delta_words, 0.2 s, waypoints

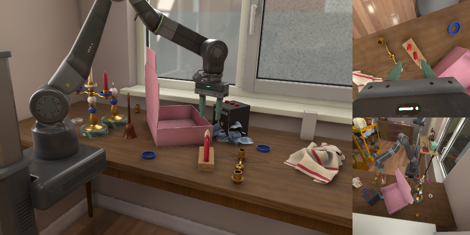R 126 315 1003, -1 100 0, -81 -1 59, 52. Base. Camera 1373, 0 31 95, 100 -2 0

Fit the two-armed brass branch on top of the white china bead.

R right 70 down 74 near 24 ccw 12 tipright 1 B500500500
